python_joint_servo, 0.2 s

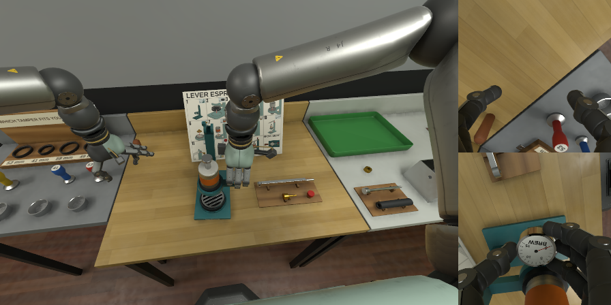R joints 118 22 -115 115 -66 18 12, 456 -78 173, 0 0 -100, -98 19 0, 39, tips 0 -27 144, 23 18 145, 0 29 147, -23 19 145. L joints 120 44 -130 101 -67 15 93, 547 304 147, 3 1 -100, -64 77 -1, 74, tips 0 47 145, 23 -102 129, 0 -45 146, -23 -101 131. Torso joints 777. Base. Camera 135 -9 642, 66 -9 -74, -13 -99 0
right.servo_j([2.067, 0.381, -2.007, 2.013, -1.157, 0.314, 0.218])
right.gripper.move(0.039)
right.move_thumb(0.000, -0.027, 0.144)
right.move_index(0.023, 0.018, 0.145)
right.move_middle(0.000, 0.029, 0.147)
right.move_ring(-0.023, 0.019, 0.145)
left.servo_j([2.096, 0.767, -2.272, 1.769, -1.172, 0.268, 1.623])
left.gripper.move(0.074)
left.move_thumb(0.000, 0.047, 0.145)
left.move_index(0.023, -0.102, 0.129)
left.move_middle(0.000, -0.045, 0.146)
left.move_ring(-0.023, -0.101, 0.131)
torso.move(0.777)
base.move(0.000, 0.000, 0.000)

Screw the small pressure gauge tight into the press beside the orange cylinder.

right.servo_j([2.037, 0.392, -1.969, 2.010, -1.198, 0.301, 0.689])
right.gripper.move(0.024)
right.move_thumb(0.000, -0.023, 0.143)
right.move_index(0.023, 0.019, 0.146)
right.move_middle(0.000, 0.025, 0.146)
right.move_ring(-0.023, 0.019, 0.146)
left.servo_j([2.095, 0.767, -2.272, 1.769, -1.172, 0.267, 1.623])
left.gripper.move(0.075)
left.move_index(0.023, -0.103, 0.129)
left.move_middle(0.000, -0.046, 0.146)
left.move_ring(-0.023, -0.103, 0.128)
